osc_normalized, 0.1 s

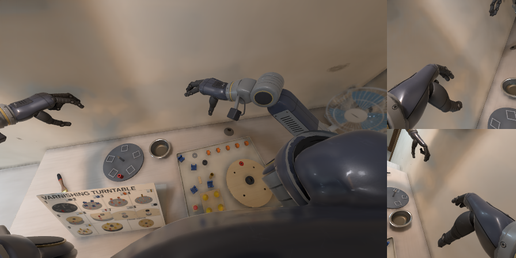R 432 -148 421, 32 27 -91, 70 58 42, 96, tips 15 -12 123, 21 106 124, 4 106 125, -13 107 122, -28 104 102. L 533 320 408, 27 -30 -91, -61 68 -40, 65, tips 15 -6 124, 24 -85 126, 6 -87 125, -10 -40 66, -21 -39 60. Base. Head -17 57. Camera 99 -20 787, 52 -16 -84, -30 -95 0

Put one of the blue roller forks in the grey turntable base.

[0.000, 0.000, 0.000, 0.000, 0.000, 0.000, -1.00, 0.000, 0.000, 0.000, 0.000, 0.000, 0.000, 0.000, 0.000, 0.000, 0.000, 0.000, 0.000, 0.000, 0.000, 0.000, -0.009, -0.155, -0.044, 0.009, 0.012, -0.110, -0.23, -0.003, 0.007, 0.000, 0.000, 0.008, -0.003, 0.003, -0.009, 0.000, 0.000, 0.000, 0.000, 0.000, 0.000, 0.000, 0.000, 0.000, 0.000, 0.000, 0.000]
